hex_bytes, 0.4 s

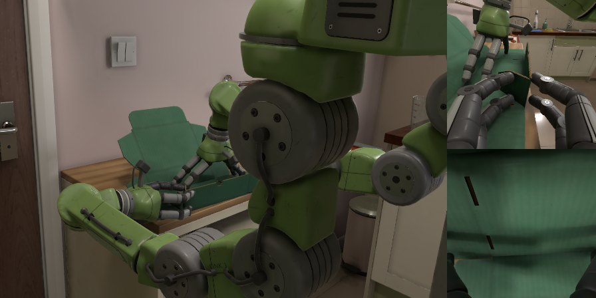R -19 456 1151, -14 98 16, -78 -1 -63, 126, tips 17 -101 127, 18 102 128, -18 102 129, -18 -102 129. L -73 419 978, 72 18 67, 68 0 -73, 22, tips 19 19 147, 18 -18 146, -18 -19 147, -18 19 146. Base. Camera 1327, 1 29 96, 100 -5 0

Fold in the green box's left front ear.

8008008008008008000008067F47F98008008008008008008008008007BF7C26A1800800800BE68008497F88007DD8008007D280080082A801800800800
